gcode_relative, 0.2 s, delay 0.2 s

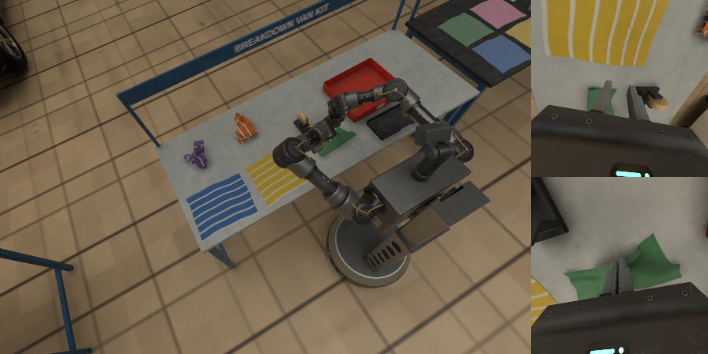R 587 -6 52, 0 0 -100, -4 -100 0, 2. L 515 207 145, 37 1 -93, 93 1 37, 28. Base. Camera -134 696 1407, 43 -15 -89, -48 -87 -9

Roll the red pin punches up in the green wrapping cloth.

T1 G91 G1 X-0.2 Y-2.0 Z-9.4 A0.0 B0.0 C0.0 S3.0
